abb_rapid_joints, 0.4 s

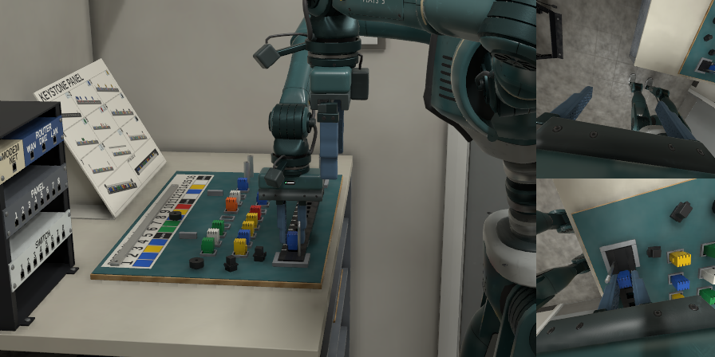R joints 96 20 -122 106 -93 59 -6, 388 -65 929, -1 1 -100, 100 0 -1, 21. L joints -10 110 29 134 117 -89 50, 292 297 1180, 0 0 -100, 0 -100 0, 110. Torso joints 497. Base. Camera 216 1381 1487, 14 -95 -30, -99 -14 -2
T_ROB_R: MoveAbsJ [95.5,20.4,-122.0,105.8,-92.8,59.3,-5.6], vmax, fine, tool0;
T_ROB_R: g_MoveTo 21.4;
T_ROB_L: MoveAbsJ [-9.7,110.0,29.4,133.6,117.1,-89.4,50.4], vmax, fine, tool0;
T_ROB_L: g_MoveTo 110.0;
Set_torso [496.6];
Set_base [0.0,0.0,0.0];

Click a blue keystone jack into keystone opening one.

T_ROB_R: MoveAbsJ [92.4,19.2,-123.2,103.1,-94.9,57.7,-5.6], vmax, fine, tool0;
T_ROB_R: g_MoveTo 0.4;
T_ROB_L: MoveAbsJ [-10.3,110.4,29.4,133.1,117.1,-89.0,50.0], vmax, fine, tool0;
Set_base [0.0,-0.1,0.0];
